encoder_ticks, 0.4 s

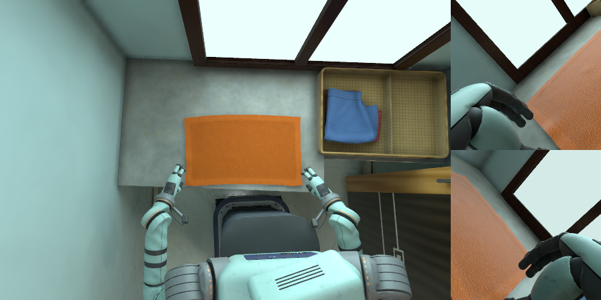R joints -28 12 -16 144 31 -62 12, 294 -153 823, 26 19 -95, 91 29 31, 38, tips 13 14 104, 18 65 105, 3 65 105. L joints -26 25 9 136 58 -57 7, 324 285 824, 28 -20 -94, -93 19 -31, 39, tips 13 -14 105, 18 -65 105, 3 -65 105. Torso joints 243. Base. Camera 280 139 1989, 11 -1 -99, -5 -100 0
1731,2188,1868,3685,2396,1347,2180,38,13,14,104,18,65,105,3,65,105,1754,2327,2145,3596,2713,1399,2126,39,13,-14,105,18,-65,105,3,-65,105,243,0,0,2048

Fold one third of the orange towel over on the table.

1745,2198,1872,3681,2416,1331,2186,38,13,14,104,18,65,105,3,65,105,1777,2332,2133,3597,2708,1373,2152,38,13,-14,105,18,-64,105,3,-65,105,243,0,0,2048
